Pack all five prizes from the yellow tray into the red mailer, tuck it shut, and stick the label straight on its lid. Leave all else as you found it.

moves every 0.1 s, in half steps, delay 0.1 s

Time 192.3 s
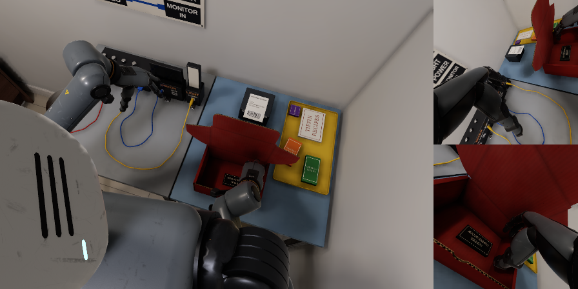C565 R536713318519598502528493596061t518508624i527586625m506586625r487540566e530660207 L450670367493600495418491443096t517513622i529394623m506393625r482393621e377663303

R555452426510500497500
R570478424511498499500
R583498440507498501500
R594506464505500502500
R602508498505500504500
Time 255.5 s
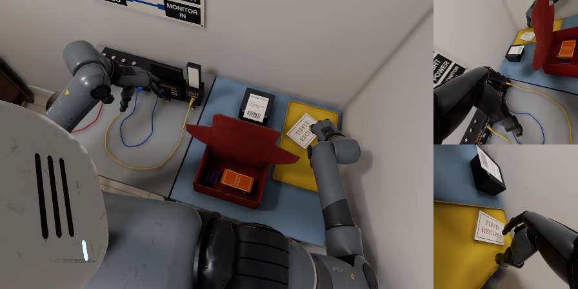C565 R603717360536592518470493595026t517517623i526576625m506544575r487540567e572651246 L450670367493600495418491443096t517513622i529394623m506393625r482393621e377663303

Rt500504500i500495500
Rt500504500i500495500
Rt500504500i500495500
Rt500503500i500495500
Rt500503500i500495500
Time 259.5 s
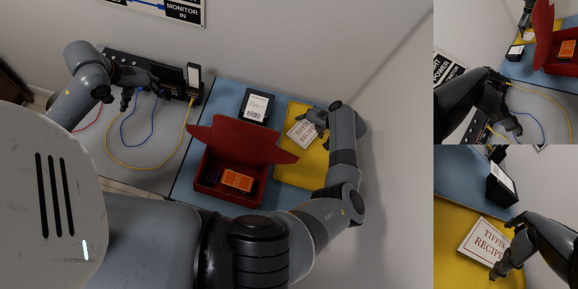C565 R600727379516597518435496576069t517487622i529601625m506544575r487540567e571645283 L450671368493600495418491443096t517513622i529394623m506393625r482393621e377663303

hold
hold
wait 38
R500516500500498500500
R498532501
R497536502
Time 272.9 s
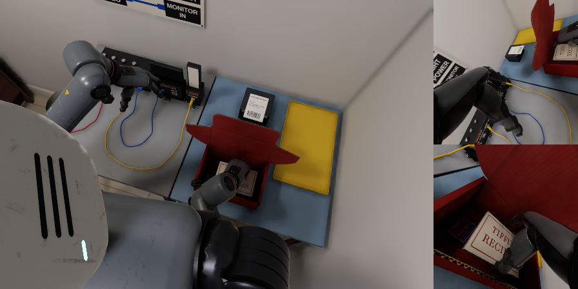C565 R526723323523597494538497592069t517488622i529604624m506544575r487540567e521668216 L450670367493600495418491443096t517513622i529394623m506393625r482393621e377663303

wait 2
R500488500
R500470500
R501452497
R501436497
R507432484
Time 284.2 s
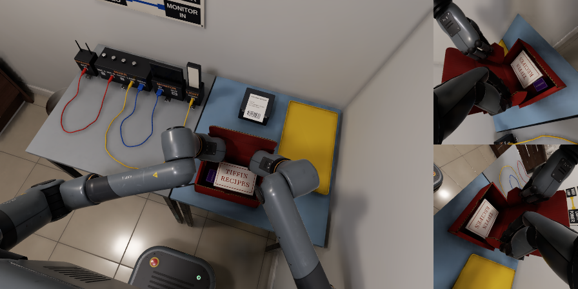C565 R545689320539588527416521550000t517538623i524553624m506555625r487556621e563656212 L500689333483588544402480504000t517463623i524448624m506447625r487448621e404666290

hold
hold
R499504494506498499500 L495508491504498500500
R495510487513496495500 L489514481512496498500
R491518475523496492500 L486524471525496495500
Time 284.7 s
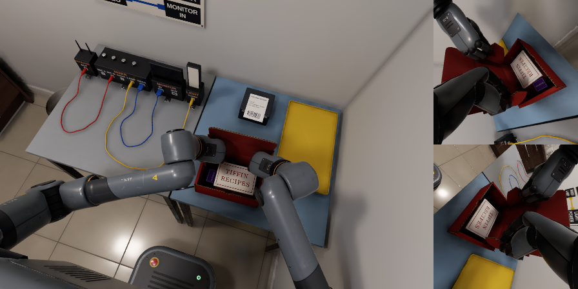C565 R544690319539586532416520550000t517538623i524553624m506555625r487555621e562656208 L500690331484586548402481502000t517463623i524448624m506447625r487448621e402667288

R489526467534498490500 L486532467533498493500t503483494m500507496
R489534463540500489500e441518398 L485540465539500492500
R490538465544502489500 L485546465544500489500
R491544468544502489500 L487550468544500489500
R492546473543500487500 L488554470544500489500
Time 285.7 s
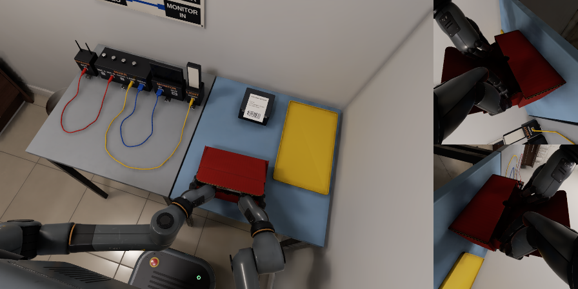C565 R541707307551543575417501556000t517538623i524553624m506555624r487555621e533661174 L496706319495542590400500494000t516463623i524448624m506447625r487448621e388673268

R500502500503502501500 L497510499502500499500
hold
Lt504483494i500506498m500508496
Ri499494498m500494497
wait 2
R501496502
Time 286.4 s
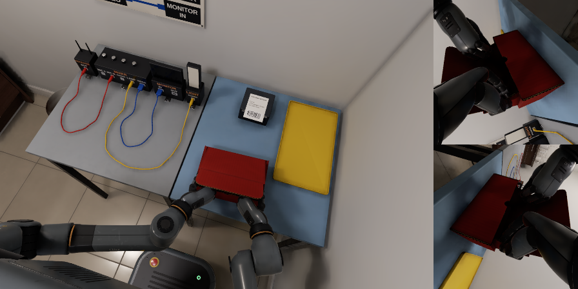C565 R541708307551541575417500556000t517538623i524553624m506555624r487555621e531661174 L496707319496541591400501495000t517463623i524447624m506447625r487448621e387673268

hold
hold
hold
R503496498499498498500t502508498i500497499m500497499r500498499 L495504503498502505500t502491497i500503499m500504498r500502499
R505494497495496496500t500499500i500499500m500499500r500499500 L493502504499506510500t500499500i500501500m500501500r500501500
R506492499492492493500i500501500m500501500r500501500 L493498504496508514500t500501500i500499500m500499500r500499500
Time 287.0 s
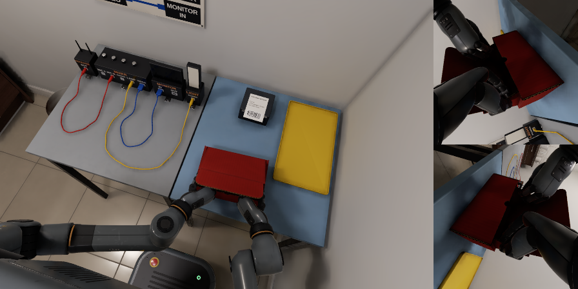C565 R541707307551541576416502555000t517537623i524553624m506555625r487556621e533660174 L496707319496541591400499496000t517463623i524447624m506447625r487448621e386673269

R506490499488490491500t500499500i500502500m500502500r500501500 L490496503494510515500t500501500i500498500m500498500r500498500
R505486493491490491500t500499500i500503500m500503500r500503500 L491490500496508514500t501501500i500497500m500497500r500497500
R501484486493494495500t500498499i500504500m500503500r500503500 L491482491497506511500t501502500i500496500m500497500r500497500
R493474472496498497500t500492500i501510500m500509500r499509500 L486470471t500508500i501490501m500489500r499488499
R486464458502500499500t500487500i501515500m500514500r499513500 L477460458498500501500t500513500i501485501m500486500r498483500
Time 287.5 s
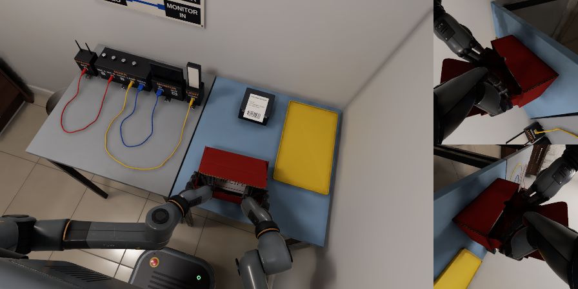C565 R543704306548544576413511549006t517535623i524556624m506558625r486558621e542656173 L494705319498544590401489503005t517466624i524445624m506444625r487445621e384672271

R479452450506502510500t500487501i501515501m500514500 L444456481482500501500t500517500i502482501m500485500r498481500e446480498
R472446449509504525500t500491500r499509500 L412462519463500503500t500518500i502482500m500484500e419456522
R468450463513506536500 L415476556451500502500t500515500i501485500m500484500r499487500e422442550
R465456478516508546500 L432488584446500502500t500508500r499490500
R469458485517510552500 L457492599444498502500
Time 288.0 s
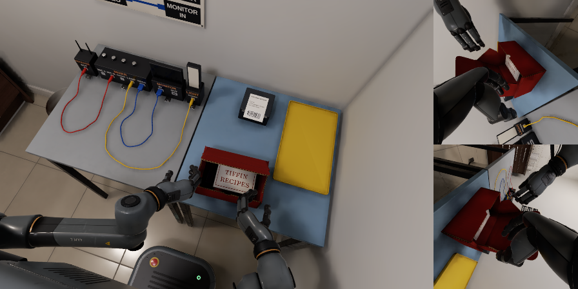C565 R536692294543546578414494551037t517520624i526573625m506574625r485573621e539645161 L478696318498563577401489507051t517488624i527420625m506421625r485422621e369664274

R471460489516508553500 L496496608445498503500
R473462492516508550500 L525498614445498503500
R475462500516508550500 L549502612444500502500i500499500e581464601
R475460509516510553500 L572508602445500501500e611478585
R476460515517510555500 L590512587449500499500
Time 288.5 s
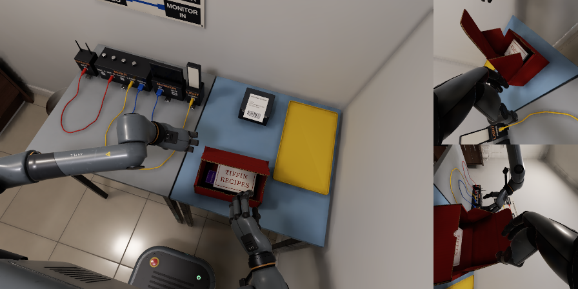C565 R527680292524551583436444553037t517520623i526573625m506574625r485574621e535641155 L480698349495595532401491513059t517491624i527415625m506415625r484415621e381648305

R477458529520510560500 L614516549461500496500
R477454540523510565500e475548525 L638526506476500493500
R480452546523510565500e462556530 L642532476485500494500
R481454545521510562500e448556534 L634532465493500495500
R482462537516508553500e446548530 L609526465497500495500
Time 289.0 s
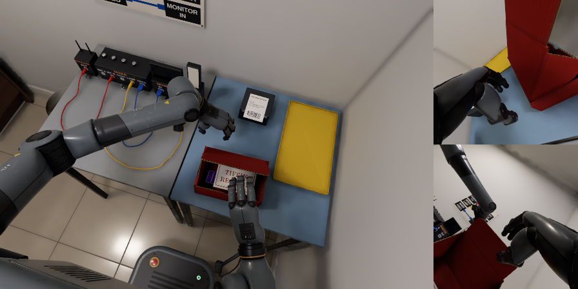C565 R521669300507544589479413545037t517520623i526573625m506574625r485574621e528650160 L510703355498600505401497515060t517491624i527415625m506415625r484415621e412645312

R484472529512506539500e455536525 L580520471500498496500
R490484515507504521500e474520515 L544514485
R496494505e493506504
hold
R500500500500500500500 L499500498
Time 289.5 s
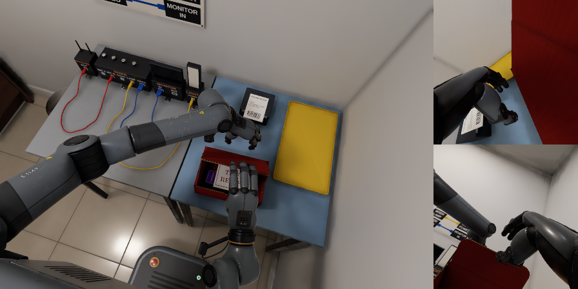C565 R517662307499536593510407536037t517520623i526573625m506574625r485574621e518658165 L529707350500600504401500515060t517491624i527415625m506415625r484415621e430643309

R500502500t500503500i500496500m500498500r500498500 L499502498
R502514508497500499500t500505500i499493500m500495500r500495500 L496516497
R504530516495500498500t500505500i499493499m500495500 L494532494500498500500
R506534524493500499500t500504500i499493499m500495500r500495500 L492542490500496500500
R509530529492498502500t500504500i499494500m500495500r500495500 L492544490
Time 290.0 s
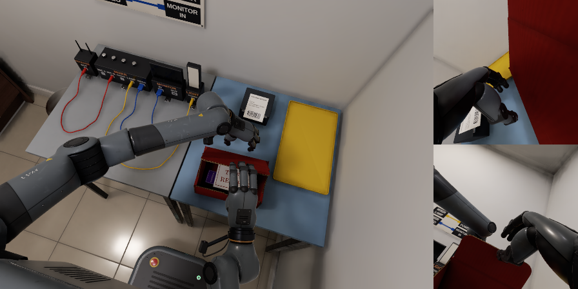C565 R518667309499539592509408539027t517524623i525566625m506569625r485570621e517661168 L528712349500600504401500513060t517491624i527415625m506415625r484415621e429646308

R506524524493496504500m500495500r500495500 L494536490
R504516516495496503500t500504500i500495500m500495500r500495500 L497526490
R504508507498498501500t500504500i499494500m500495500r500495500 L498516492
Rt500504500i499494500m500495500r500495500 L499510494500498500500
R499500498t500504500i499494500m500495500r500495500 L500506496
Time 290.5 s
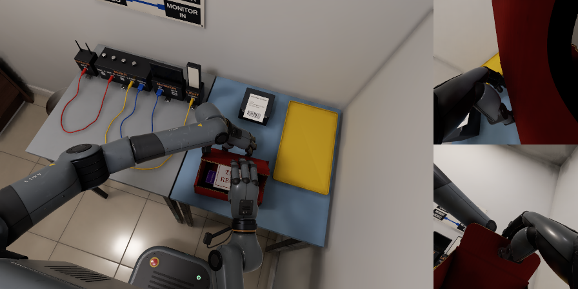C565 R519671314496542590510410543014t517530624i524558625m506562625r486562621e518664172 L526719347500600504401500513060t516491624i527415625m506415625r484415621e429648306

R499500498t500504500i499494500m500494500r500495500
R499502498502500499500t500504500i500499500m500494500r500495500
Rt500505500m500494500r500495500
R499502498t500503499i499494498m500499499r501492500 Lt501500500
R499502498503500501500t501509497i499489497m500499498r501493500
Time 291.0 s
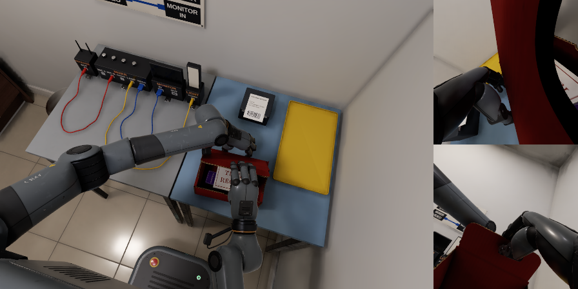C565 R519672314496542591510410542004t517534624i524555626m506554625r487555621e519663172 L527720346500600504401500512060t516491624i527415625m506415625r484415621e429648305

R497506495512508493500t501514495i499486495m500498498 Lt502500500
R495512491521516488500t502517494i499487495
R495516491527520487500t502518494i499487495m500497499r500496498
R493518492529518486500 Lt502501499i500500499
R492524490527516487500t501518494r500495498
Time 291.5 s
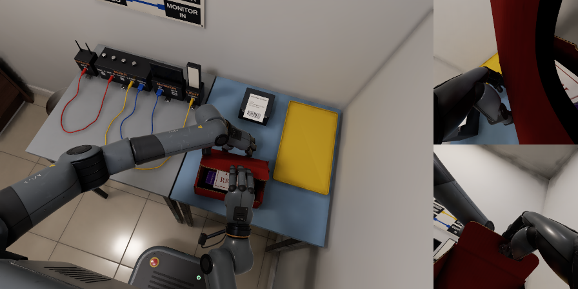C565 R519673312507529595507405529001t518535623i524552625m506552623r487550622e522663173 L526720346500600504401500512060t516491624i527415625m506415625r484415621e430648305

R494530490525512491500
R495534491524508494500
R498534492524506494500r501493497
R498534497519504494500 Lt502502501
R500536500514502497500 Li500500501
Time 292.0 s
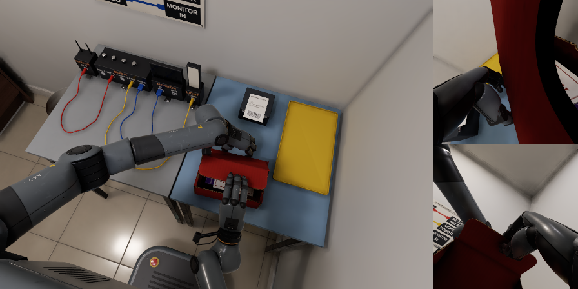C565 R517679308518506598501400506000t518536623i524551625m506552623r487551623e525667180 L527720346500600504401500512059t517491623i527415624m506415625r484415621e430648305

R502536503511500496500t500515495i499489496m500497499r501492496
R503538505510500497500
R503534510509500500500
R504530511506498499500
R504530511506496499500
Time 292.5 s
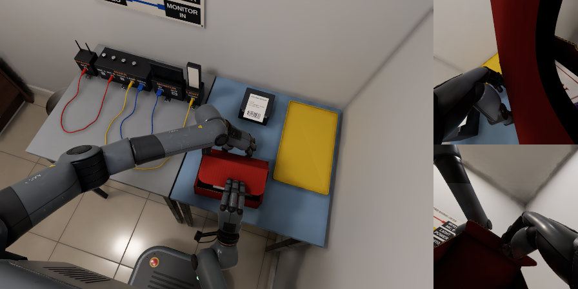C565 R517687308518494598498400494000t517536623i524550625m506551623r487550622e526670188 L526719346500600504401500512060t517492624i527415625m506415625r484415621e430648305

R505528513506496499500
R504518511t501517494i499491497
R502510508
hold
hold
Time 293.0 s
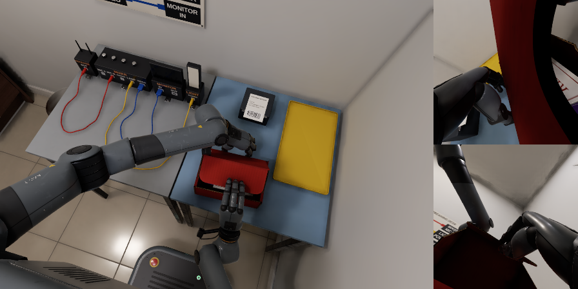C565 R518692309516488598497401489000t517535624i524550625m506551623r487550622e527672194 L526719346500600504401500512060t517492624i527415625m506415625r484415621e430648305

R501516506494498501500t500510497i500495499m500499500r500496498 Li500500499
R503528510t500501500i500499500m500499500r500499500
R505534518494498501500t500499500i500501500m500501500r500501500 Lt503500500
R508534527495496503500m500500499r500500499
R509530532497494502500t501502499i500500499m500500499r500500499
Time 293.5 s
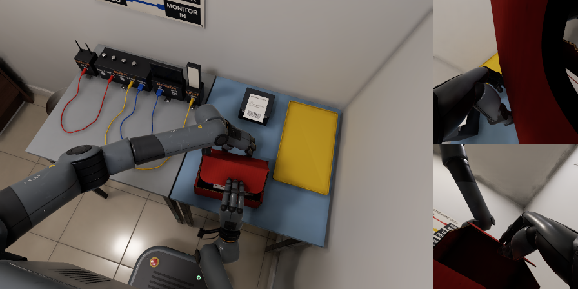C565 R518696311515490598496401490010t516528625i524553626m506556625r487554623e527674198 L526719346500600504401500512060t517492624i527416624m506415625r484415621e430648305

R509526532497494502500t501503499i500501500m500499499r500500499
R506520527t501501498i501512500m500504498r499505499e509502529
R505514522t501499498i502518500m500508498r499510498 Li500499501
R504508516t501499498i501512500m500509499r499509497 Lt501501500
Ri500504499m500506501r499509497
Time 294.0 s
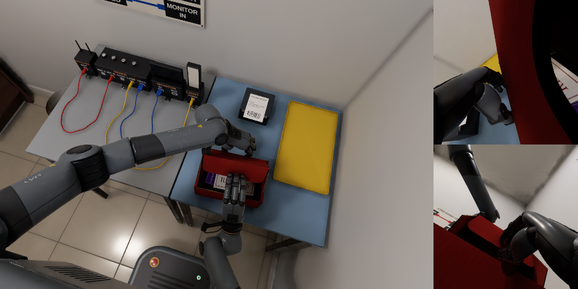C565 R520701316513490599497400491021t517525624i525563626m506562623r486563623e528675205 L526720346500600503401500512060t518492624i527415624m506415625r484415621e430648305

R500500504t500501500r500504498
R499498503t499503501m500503502r500499500
R495494487
R490486466496500500500t500502500r500497501 Lt500499500
R488474449483500503500m500501501 Lt499499500
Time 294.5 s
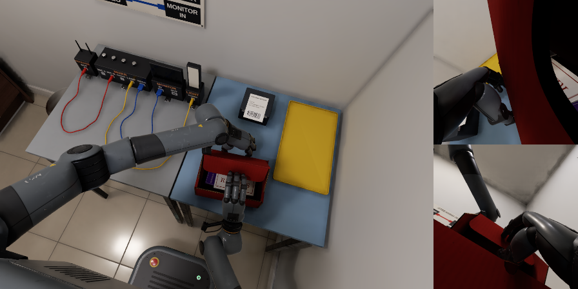C565 R519701316512491599498400491026t517525624i525567625m506568624r485569621e528674204 L526720346500600503401499512061t518492624i527415625m506415625r484415621e430648305

R485460440470500508500m500500501 L501500497502500499500
R484452434464498509500m500498500
R486454437466496510500m500498500 L499500498i500500499
R489470460479496507500m500498499
hold
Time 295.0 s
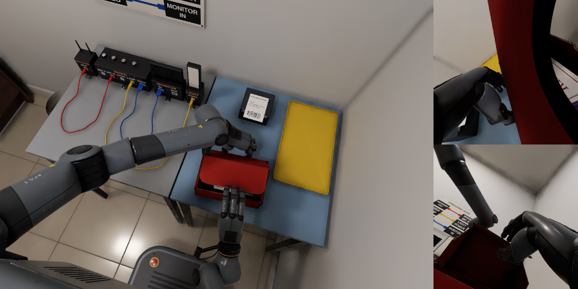C565 R516692300511518598504402518025t517526623i525567625m506568625r486567621e528663175 L526720346500600503401500512060t517492624i527415625m506415625r484415621e430648305

hold
hold
hold
hold
R499500498
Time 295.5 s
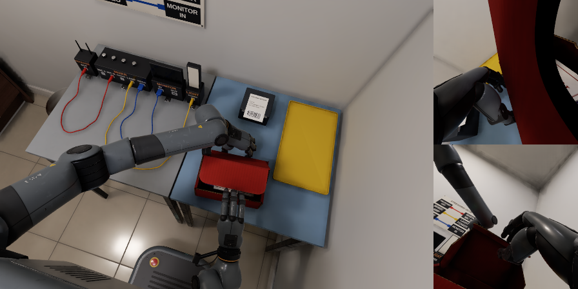C565 R515691299510521597505402521024t517526623i525567625m506567624r486567621e528661172 L526720346500600504401500512060t517492624i527415624m506415625r484415621e429648305

R499500498 Li500500501
hold
hold
hold
R505478493490498503500t500494500i501506500m500506500r499506500 Lt500502500i500498500m500497500r500497500
